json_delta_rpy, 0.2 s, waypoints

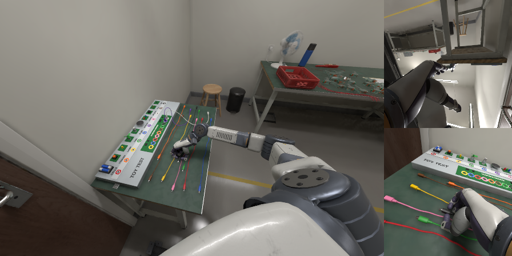R 494 -171 747, -30 30 -91, 71 71 0, 6, tips 18 31 106, 18 60 108, 6 43 74, -10 40 66, -21 39 60. L 92 277 676, 68 -20 70, -24 85 47, 96, tips 15 12 123, 21 -106 124, 4 -106 125, -13 -107 122, -28 -104 102. Base. Head -30 44. Camera 120 -41 1376, 62 -35 -70, -50 -87 0

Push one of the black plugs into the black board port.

{"right": {"position": {"x": 0.5, "y": 0.9, "z": -2.5}, "rotation": {"roll": -0.1, "pitch": -0.1, "yaw": 0.0}, "grip": 0.06, "thumb": {"thumb_x": -0.2, "thumb_y": -1.0, "thumb_z": 0.6}, "index": {"index_x": 1.0, "index_y": -5.0, "index_z": 0.0}, "middle": {"middle_x": -0.1, "middle_y": -0.2, "middle_z": -0.1}, "ring": {"ring_x": 0.0, "ring_y": 0.0, "ring_z": 0.1}, "little": {"little_x": 0.2, "little_y": 0.0, "little_z": 0.1}}, "left": {"position": {"x": 0.2, "y": 0.3, "z": 0.1}, "rotation": {"roll": 0.0, "pitch": 0.1, "yaw": 0.0}}, "base": {"forward": 0.1, "left": 0.1, "turn_left": 0.0}, "head": {"pan": 0.1, "tilt": 0.0}}
